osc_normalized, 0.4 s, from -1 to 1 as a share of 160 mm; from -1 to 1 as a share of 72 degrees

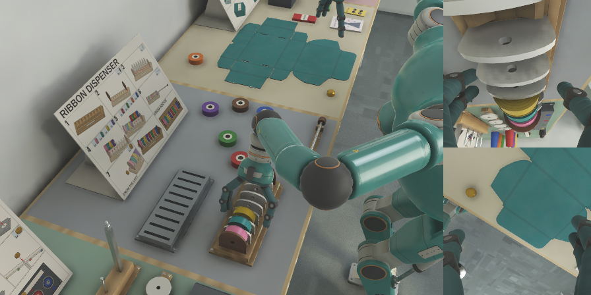R 379 -401 983, 0 0 -100, 57 -82 -1, 126, tips 0 -75 146, 12 74 147, -12 74 147. L 459 366 836, 6 49 -87, -97 22 5, 97, tips 0 59 144, 12 -54 146, -12 -56 146. Base. Camera 284 1079 1750, 23 -69 -68, -95 -31 -1

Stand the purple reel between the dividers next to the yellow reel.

[0.000, 0.000, 0.000, 0.000, 0.000, 0.000, -1.00, 0.000, 0.000, 0.000, 0.000, 0.000, 0.000, 0.000, 0.000, 0.000, 0.000, 0.000, 0.000, 0.000, 0.000, 0.000, -0.40, 0.000, -0.007, 0.002, 0.000, 0.000, 0.000, 0.000, 0.006, 0.001, 0.000, 0.000, 0.000]
